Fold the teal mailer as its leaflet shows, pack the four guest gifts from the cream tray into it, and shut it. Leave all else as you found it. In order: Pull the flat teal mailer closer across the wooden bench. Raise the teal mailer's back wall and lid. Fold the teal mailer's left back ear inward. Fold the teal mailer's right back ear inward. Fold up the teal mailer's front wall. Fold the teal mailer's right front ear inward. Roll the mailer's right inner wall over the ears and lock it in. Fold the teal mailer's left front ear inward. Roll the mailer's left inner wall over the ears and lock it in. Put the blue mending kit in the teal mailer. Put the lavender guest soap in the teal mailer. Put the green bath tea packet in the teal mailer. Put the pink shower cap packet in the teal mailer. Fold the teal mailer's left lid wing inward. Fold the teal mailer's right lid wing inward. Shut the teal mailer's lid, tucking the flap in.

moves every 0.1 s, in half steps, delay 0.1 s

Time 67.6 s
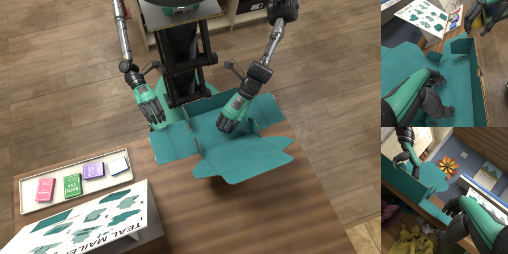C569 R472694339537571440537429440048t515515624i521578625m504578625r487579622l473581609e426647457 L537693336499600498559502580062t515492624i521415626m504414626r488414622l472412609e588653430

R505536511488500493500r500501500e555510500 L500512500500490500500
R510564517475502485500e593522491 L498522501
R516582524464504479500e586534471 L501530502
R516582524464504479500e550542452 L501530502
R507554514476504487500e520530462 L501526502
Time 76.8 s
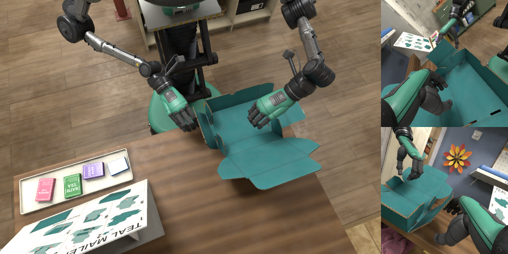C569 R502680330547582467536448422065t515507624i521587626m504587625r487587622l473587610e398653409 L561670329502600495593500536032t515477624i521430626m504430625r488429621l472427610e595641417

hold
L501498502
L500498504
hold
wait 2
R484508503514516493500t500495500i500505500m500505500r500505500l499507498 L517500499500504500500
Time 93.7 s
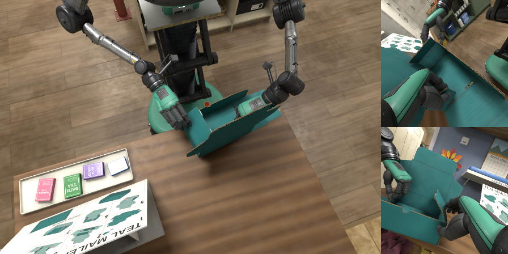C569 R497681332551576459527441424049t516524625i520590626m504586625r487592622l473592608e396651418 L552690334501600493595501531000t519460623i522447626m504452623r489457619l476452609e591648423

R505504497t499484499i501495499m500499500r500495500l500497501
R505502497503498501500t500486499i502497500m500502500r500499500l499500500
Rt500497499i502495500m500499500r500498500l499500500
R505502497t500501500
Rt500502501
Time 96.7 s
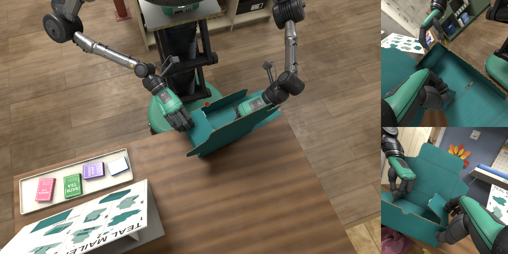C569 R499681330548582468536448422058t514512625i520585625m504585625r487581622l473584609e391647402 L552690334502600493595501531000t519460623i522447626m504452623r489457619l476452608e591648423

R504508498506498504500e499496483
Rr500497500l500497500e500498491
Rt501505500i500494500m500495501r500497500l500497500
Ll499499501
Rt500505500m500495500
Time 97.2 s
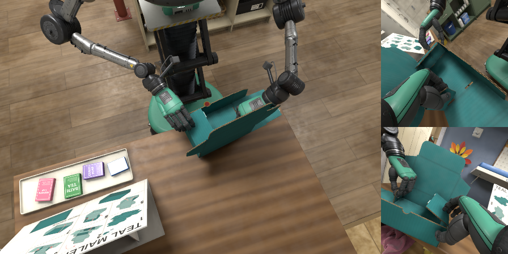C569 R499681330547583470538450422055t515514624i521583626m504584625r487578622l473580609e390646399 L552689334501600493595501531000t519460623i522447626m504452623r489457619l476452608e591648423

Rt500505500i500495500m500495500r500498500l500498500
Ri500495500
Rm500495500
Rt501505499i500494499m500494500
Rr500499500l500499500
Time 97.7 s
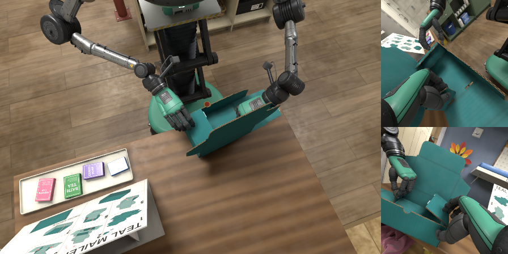C569 R499681330547583470538450422052t515516625i521582626m504584625r487575622l473577609e390646399 L552689334501600493595501531000t519460623i522447626m504452623r489457619l476451609e591648423

R503510496506498504500
R503512496509498505500t500504500i500494500m501494500r500499500l500498500
R503514496511498506500t500504500m501494500r500499500
R501514497514498507500t500505500
R501516497515498508500i500495500m500494500r500499500
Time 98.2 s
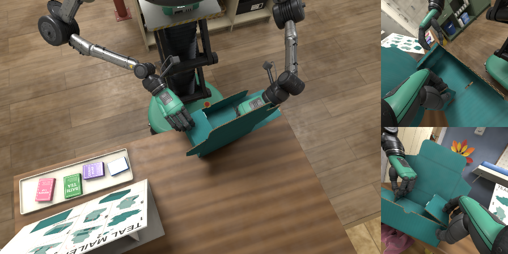C569 R499680329546585473539453421049t515517624i521579625m504582625r488574622l473576609e390645397 L552689334502600493595501531000t519460623i522447626m504452623r489457619l476451609e591648423

R501518497514498507500t500505499m500493500r500499500l500499500
R502520499514498507500r500498500
R502522499
hold
hold
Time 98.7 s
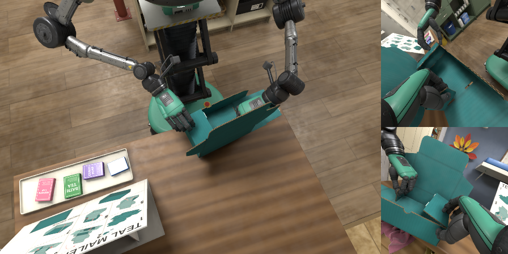C569 R499680329543587478542459419047t515519624i521578625m504582624r488572622l473575609e389642391 L552689334502600493595501531000t519460623i522447626m504452623r489457619l476451609e591648423

R504522500507506510500
R507522501504510518500
R510522502502516523500
R510522502501518526500t500503500
R510522502499520527500
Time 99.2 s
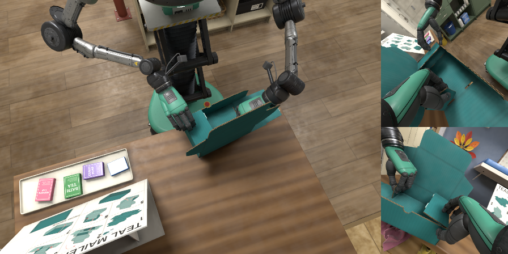C569 R499680329533590472539460417046t514519624i521578625m504582625r488572622l473575609e393646392 L552689335502600493595501531000t519460623i522447626m504452623r489457619l476451609e591648423

R510522502498520528500
R510520502499520527500t502503500l500499500
R509520500499520527500t502502500i500498500
R507518501500516524500m500493500
R504518500500514520500t502501500
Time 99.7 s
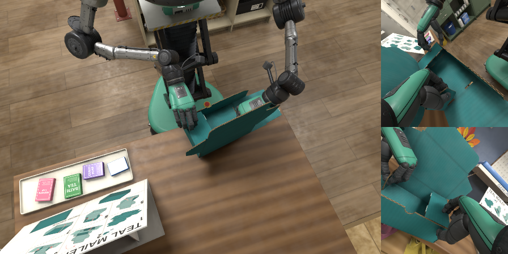C569 R501680330509592462533462414047t513518624i521577625m504583625r488572622l473574609e406656393 L552689335501600493595501531000t519460623i522447626m504452623r489457619l476451609e591648423

hold
R500516500i500499500
R499516498
R499516498505502502500
Rt501502500
hold
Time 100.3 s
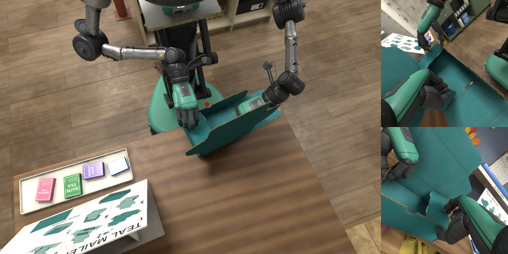C569 R501681330502592461531462413047t514517624i521576625m504583626r488572622l473574609e411659394 L552689334501600493595501531000t519460623i522447626m504452623r489457619l476451609e591648423

R499516498505504506500 Lt498470484i497522489l501501500
R504516498507506514500
R506518499508508523500
R509520500506510528500i500499500e552516484 Ll496500500
R510520502507512530500e559514483
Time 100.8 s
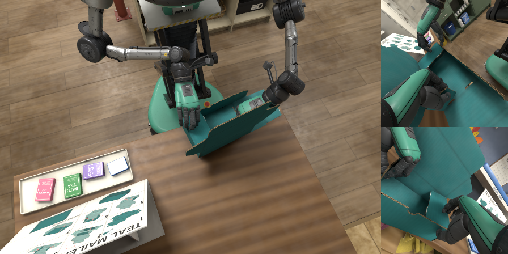C569 R502681330494592461531465412047t514517624i521576625m504583626r488572622l473574609e416661393 L552689335501600493595501531000t519460623i522447626m504452623r489457619l476452609e591648423

R512522501508514532500e563514484
R512522501510512531500
R510522502510512531500
R507520501510512526500
R504520500511510524500
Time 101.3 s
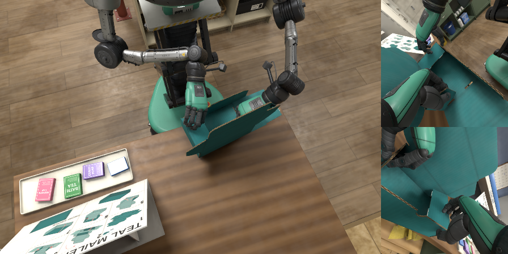C569 R503682330468588464529473408047t514517624i520576625m503582625r488572622l473574609e430664389 L552689335502600493595501531000t518460623i522447626m504452623r489457619l475451609e591648423

R501518497513510518500
R499518498514510516500
R498518496516510515500t501501500
R498518496515508513500t501500500
R496518497514508511500i500501500
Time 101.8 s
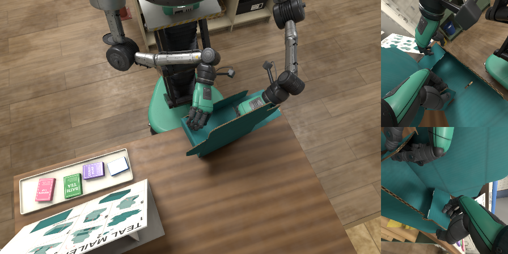C569 R504682330452583472525483405046t514517624i521576625m503581624r488572622l473574609e440664386 L552689335502600493595500531000t518460623i522447626m504452623r489457619l475451609e591648423

R496518497513508509500
R495516498512508507500m501497501
Rt502500500 Lt499470484m501505497l498500500
hold
hold
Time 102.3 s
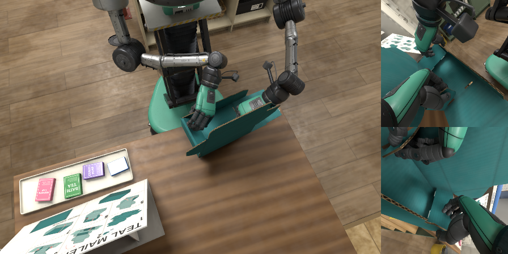C569 R505683330445581480522491403046t514516624i521576625m504577624r488572622l473574609e445663385 L552689335502600493595501531000t518460623i522447626m504452623r489457619l475451609e591648423

Rt501501500
hold
R493508499
R492506497
R492502497
R492498497
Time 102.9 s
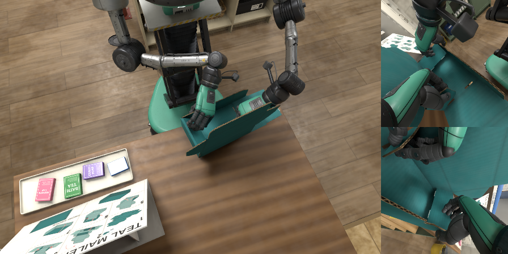C569 R505683331445581480522491403047t515515624i521576625m504577624r488572622l473574609e445663385 L552689335501600493595501531000t519460623i522447626m504452623r489456619l476451609e591648423

R494496496
R494496496
R493498494
R491498495
R491498495
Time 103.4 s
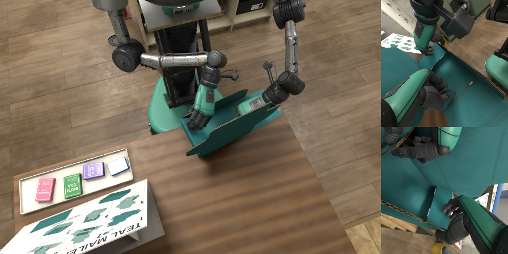C569 R504682330445581481522492403046t515515624i521576625m504576625r488572622l473574609e445663385 L552689335501600493595501531000t519460623i522447626m504452623r489456619l476451609e591648423

R493500494
hold
R496502495
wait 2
R496502497502500499500
R496498495502500490500 Ll499500500
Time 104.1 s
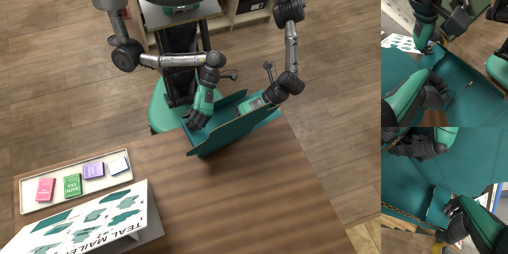C569 R503681330445581481522492403046t515515624i521576625m504576625r488572622l473574609e445663385 L552689335501600493595501531000t519460623i522447626m504452623r489456619l476451609e591648423

R495492494502500481500
R495490494502500477500
R497488495501498475500
R498492496501498479500
R498498496502498486500
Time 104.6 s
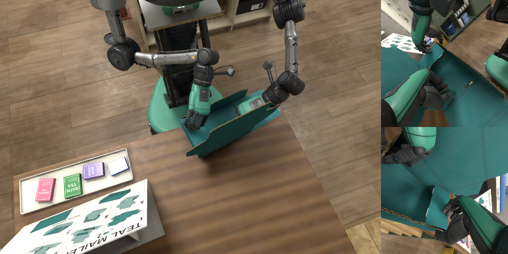C569 R503679329460590482522490403046t515515624i521576625m504576625r488572622l473574609e440664387 L552689334501600493595501531000t519460623i522447626m504452623r489456619l476451609e591648423

R497502495
R497504495501500497500
R497504495
hold
hold
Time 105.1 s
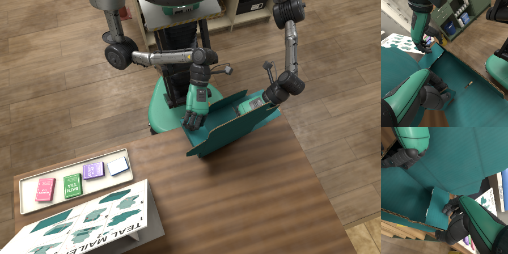C569 R502680329464592482522489403046t515515624i521575625m504576625r488572622l473574609e438664389 L552689335501600493595501531000t519460623i522447626m504452623r489456619l476451609e591648423

hold
R498506496496500502500
R498510496494500501500
R500514496490500502500
R500516496490502502500
R500518496490502502500
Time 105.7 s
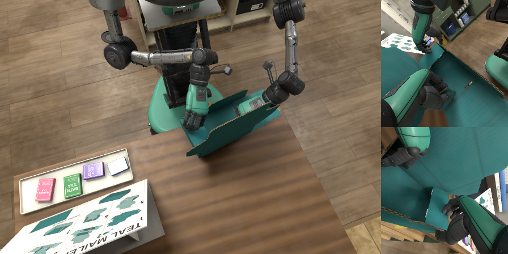C569 R502680329464591478522485404046t515515624i521575625m504576625r488572622l473574609e437664389 L552689335501600493595501531000t519460623i522447626m504452623r489456619l476451609e591648423

R500520496493502503500
R500522496495500504500
R500522496497500504500
R500522496499502503500
R498524496499502503500e496498495
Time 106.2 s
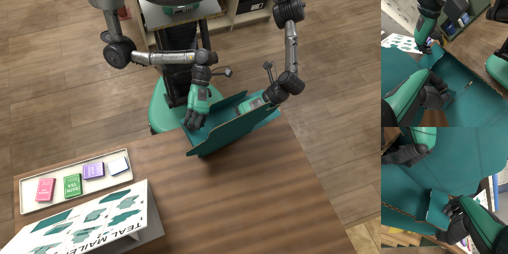C569 R503682328462588470522478405046t513514624i520576625m503575623r488572622l473574609e436664389 L552689335501600493595501531000t518460623i522447626m504452623r489456619l475451609e591648423

Rt502504500e496498495
Rt502506500i500499500
Rt502507500i500498500m501501502
Lt500470484i497523489l501500500
Rt503506500
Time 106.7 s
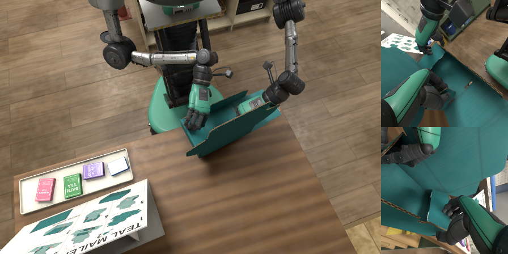C569 R504683329461586468522475406046t512514624i520576625m504575623r487572622l473574609e436664388 L552689335501600493595501531000t518460623i522447626m504452623r489456619l475451609e591648423

R495518494505502502500t503505500i501500500m500501502
R496520495505502506500t503504500 Ll497500501
R496520495505504511500t503503500
R496522495504504514500
R495522498505504515500i500501500
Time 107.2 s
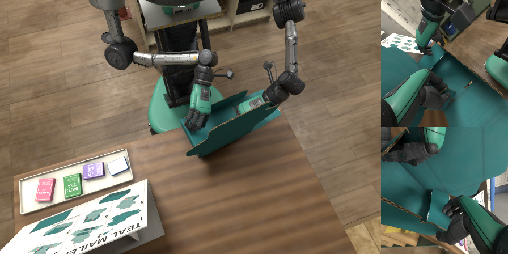C569 R504683329456584469522477405046t512514624i521576625m504575623r487572622l473574609e438664388 L552689335501600493595501531000t519460623i521447626m504452623r489456619l474451610e591648423

R495522498505504515500
R495522498504504514500
R495520498506504513500i500499500 Li498523489l500501499
R493520499506504508500t502504500
hold
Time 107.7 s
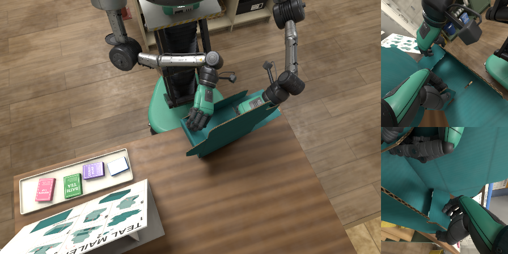C569 R504684329446579470523479405047t513515624i521577625m503576623r487572622l473574609e442664387 L552689335501600493595501531000t518459623i520447626m504452623r489456619l475451609e591648423

R492518497505502502500t502504500
hold
Rt502503500
Rt502502500 Li499522489l498499501
L498514501
L498510501
Rt502501500m501500502 L498506501
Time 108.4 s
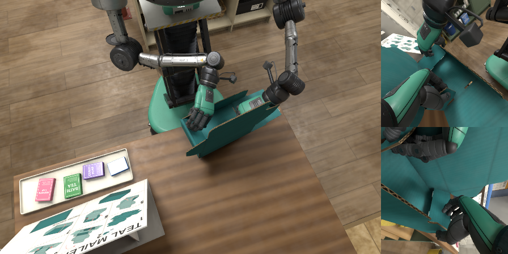C569 R504684329445578470523479405046t513515624i521576625m503577623r487572622l473574609e443664387 L552689335501600493595501531000t518460623i521447626m504451623r489456619l474451609e591648423

L498504501
L497502499
Ri500501501 Lt500471485i498523489l500501499
hold
hold
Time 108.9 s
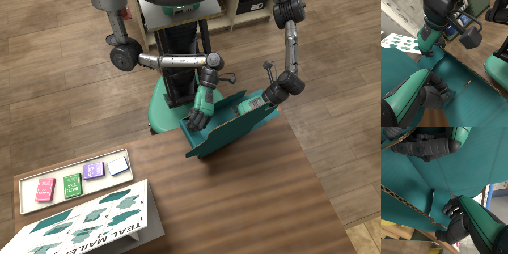C569 R503685329445578471523480405046t514515625i521576625m504576624r487572622l473574609e443664387 L551689335501600494595500531000t518459623i521447626m504451623r488455620l474451609e591648423

hold
L501512497i500522490l498499501
L501520497
L502520499
Rm500501501r500502500l499503500
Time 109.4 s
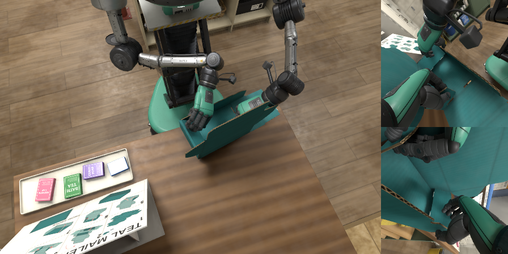C569 R503685329445578471523480405046t515516625i521577626m504576624r488572622l473574609e443664387 L551690335501600493595501531000t518459622i519446626m504451623r488455620l474451609e591648423

Rt500501500r500506500l499506500 Ll500501499
hold
hold
R494504496504500498500
R493500494505500496500 Lm501507496l498499501
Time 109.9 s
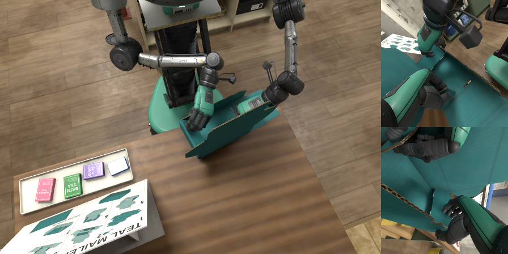C569 R503685329445578471522480405046t515516625i521577626m504577624r488576621l472580609e443664387 L551690335501600493595501530000t518459622i519446626m504451623r488455620l475452608e591648423

R495494494506500495500 Lt502471484m500505497r500501500
R494490492506498493500t500502500i500499499m500499501r500493500l500493500
R494488492505498491500
R495488494506498489500
R496488495508498485500
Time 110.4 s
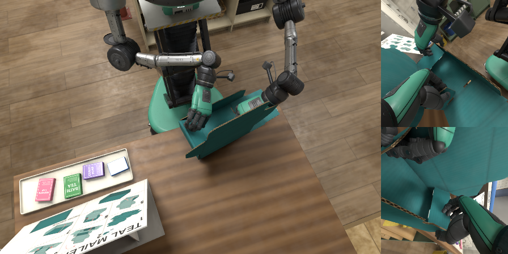C569 R503682329451582472523482404045t515515625i521576625m504575625r488572622l472574609e441664387 L551690335501600493595501530000t518458622i519446626m504450623r488455620l474451609e591648423

R495486494509498481500
R495492494506496480500
R495498494502496481500
R496502495501498488500
hold
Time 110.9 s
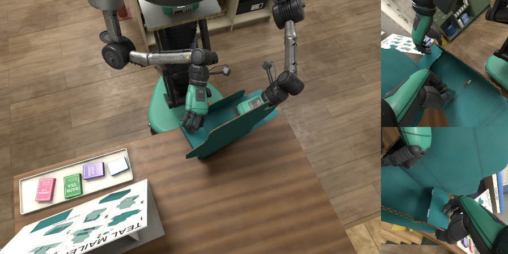C569 R502680328465590475524483404045t515516625i521576625m504576625r488571622l472573609e436664389 L551690335501600493595501531000t518458622i519446626m503450623r488455620l474451609e591648423

hold
hold
R498504496500494500500
R496506495500486500500
R492508497501480502500
R489510496501478502500
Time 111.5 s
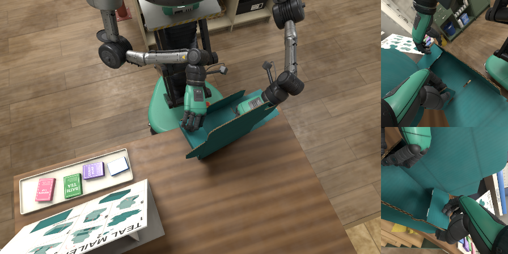C569 R501681328467591473529482406045t515516625i521576625m504575625r488571622l472573609e433664389 L551690335501600493595501530000t518458622i519446626m503450623r488455620l474451609e591648423

R489510496501480502500
R491510495501484502500 Lt501472485i500523489r500502499
R494510496501490502500
hold
hold
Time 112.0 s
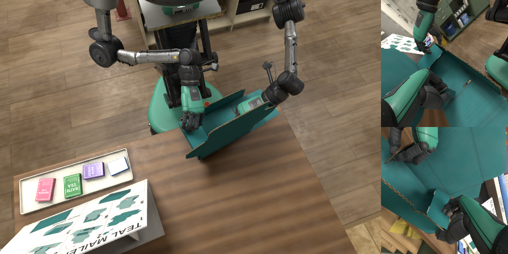C569 R500681328470590467542482411044t515516625i521576625m504574624r488571622l472573609e425663389 L551690335501600493595501530000t518458622i520446626m504450623r488455620l474451609e591648423

R496512497504500494500e486496498
R496514497506498489500e478496504
R496516500507498486500e476496509
R496518502507498488500
R496518502507498492500
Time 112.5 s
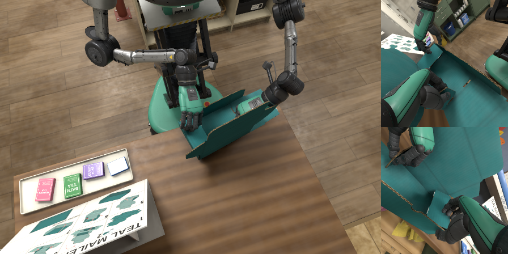C569 R500681328478592468542479412044t514516625i521576625m504575623r488571622l472573609e422662390 L551690335501600493595501530000t519458622i520446626m504450623r488455620l474451609e591648423

R497518499m500500502
Rt501500500i500501501m500501502r500503500l500504500
Rt501501500i500500501m500499502r500499500l500499500
hold
R498518496502504499500i500499500
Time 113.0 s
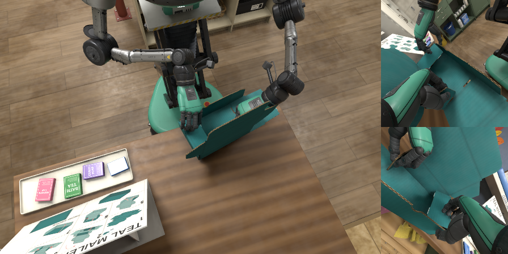C569 R500681329481593468543479412045t515517625i521576626m504576623r487572622l472574609e420662390 L551690335501600493595501530000t519458622i520446626m504450623r488455620l474451609e591648423

R499522498496506497500
R501524497494508496500
R502524499493508494500
R502524499496508495500
hold
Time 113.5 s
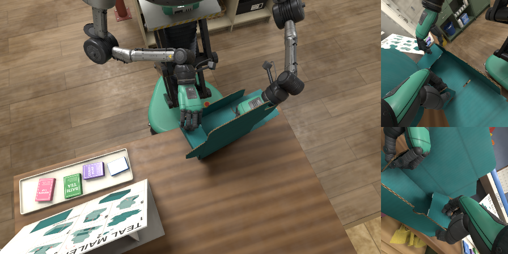C569 R501682328483591461538470412045t514516625i521576626m504576624r487572622l472572609e420662392 L551690335501600493595501530000t519458622i520446626m504450623r488455620l474451609e591648423

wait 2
L502514499
L502510499
L502506499
L502502499r501503499l500501500
hold
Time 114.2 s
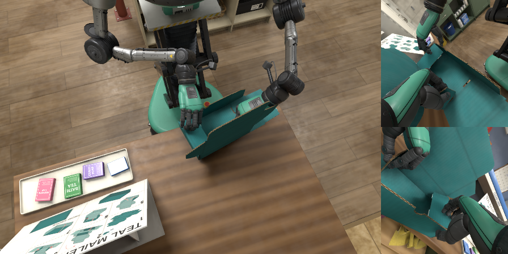C569 R501682328482590460537469412045t514516625i521576626m504575624r487572621l472572609e420662393 L551689335501600494595501530000t518459622i520446626m503450623r488455620l474451609e591648423

hold
hold
Lt500485494i499512496m501503499r501502499
Lt501500500i500501500m500501500r500500499
Lt500501500i500499500m500499500r500499500l500499500
Lt500501500i500498500m499498500r500498500l500497500
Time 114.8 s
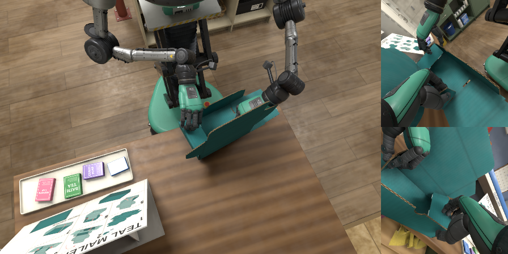C569 R501682328482590460537469412045t514516625i521576626m504575624r487571621l472572609e420662393 L551689335501600494595500531000t519460623i520445627m504450624r488454621l474452609e591648423

Lt500501499i500497499m500497499r500498500l500496500
Lt500502500i500497500m500497500r500497500l500496500
Lt498508500i500490499m500492501r499489501l499490500
Lt497508502i500494500m500492502r499485501l498488500
Lt497505501m500493501r500488500l499491500
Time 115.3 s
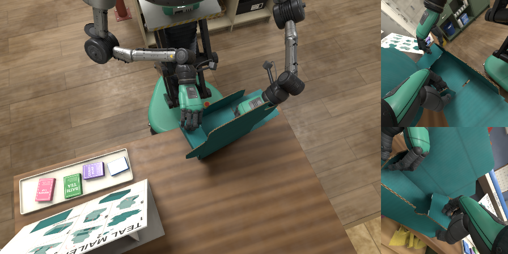C569 R501682328482590460537469412045t514516625i521576626m504575624r487571621l472572609e420662393 L552690335501600494595500531009t518466623i520439626m503443624r487447621l474444609e591648423

Lt498501501i501500500m501496501r500493500l499494500
hold
hold
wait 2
L501494497
L499484498
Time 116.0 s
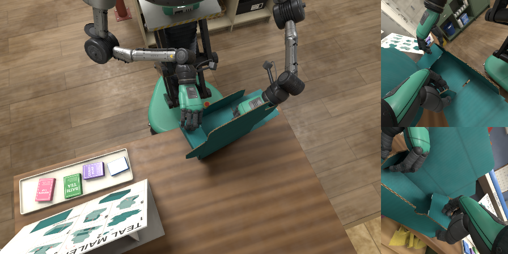C569 R501682328482590460537469412045t514516625i521576626m504575624r487571621l472572609e420662393 L552690335501600494595500531016t515468624i521437626m504438625r487437621l472435609e591648423

L501462497
L498434496
L489430492501492502500t500498500i500503499r500502500l500502500
L473452484502478508500t500493498i500505498m500501499
L450480473500464518500t500498500i500502500m500501500
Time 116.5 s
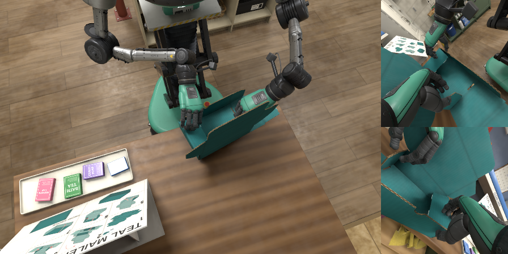C569 R501682328482590461537469412045t514516625i521576626m504575624r487571621l472572609e420662393 L551678335501600494595501532015t515468624i521438626m504438625r487437621l472436609e593646421

L427492462497454526500t500494498i500503499m500502499
L415500456493460528500t501491497i499505499m500503499
L420514458490478527500t501488496i499507498m500503499
L433526461487492524500t501492498i500504499
L445534464485498520500t500497499
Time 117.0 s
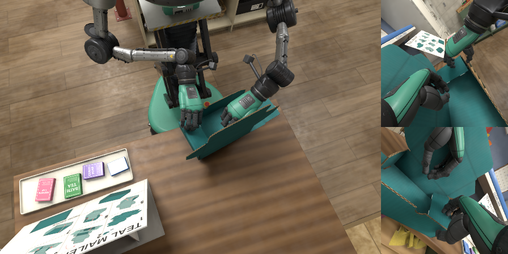C569 R501682328482590460537469412045t514516625i521576626m504575624r487572621l472572609e420662393 L534676326484598488579520558000t516457621i521445624m504441624r487439621l473438609e584652421

L461530474487500515500t499511504i500495502m500498502
hold
L497506493m500498501
L500502496l499499500
Lt500501500
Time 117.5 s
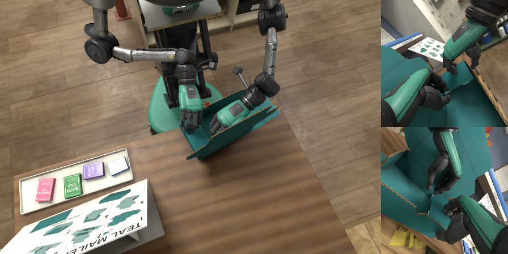C569 R501682328482590460537469412045t514516625i521576626m504575624r487572621l472572609e420662393 L525681321474594480576533556010t515466624i521440626m504440625r487439621l473438609e578656421

L498504496501500502500
L489512490500500504500
L477522484497502508500
L473528480494502510500
L476530482493500512500
